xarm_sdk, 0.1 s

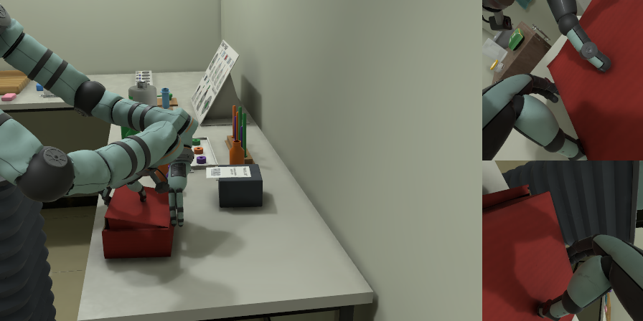R 367 6 866, 4 50 -87, -100 5 -1, 62, tips 9 0 104, 19 74 105, 3 76 106. L 481 -1 832, -1 0 -100, 0 100 0, 80, tips 13 5 104, 18 -88 103, 3 -85 105. Base. Camera 495 -1180 1383, 11 93 -34, 99 -11 0
right.set_servo_cartesian([367.3, 5.6, 866.3, -179.0, 30.1, -92.4])
right.set_gripper_position(654)
right.move_thumb(9.0, 0.4, 103.8)
right.move_index(18.7, 74.3, 105.3)
right.move_middle(3.3, 75.7, 105.6)
left.set_servo_cartesian([480.9, -1.3, 832.1, -179.8, -0.4, -179.9])
left.set_gripper_position(841)
left.move_thumb(12.9, 5.4, 103.9)
left.move_index(18.2, -88.3, 103.1)
left.move_middle(3.4, -85.4, 105.3)
base.move(0.0, 0.0, 0.0)

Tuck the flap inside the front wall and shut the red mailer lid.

right.set_servo_cartesian([365.9, 6.9, 865.8, -183.9, 29.8, -94.8])
right.set_gripper_position(496)
right.move_thumb(13.5, 3.8, 104.9)
right.move_index(18.6, 69.6, 106.3)
right.move_middle(3.3, 76.0, 105.6)
left.set_servo_cartesian([480.3, -1.4, 832.1, -179.8, -0.4, -179.7])
left.set_gripper_position(815)
left.move_thumb(16.9, 2.4, 103.9)
left.move_index(18.2, -88.3, 104.1)
left.move_middle(3.4, -85.6, 105.3)
base.move(0.1, 0.2, 0.0)
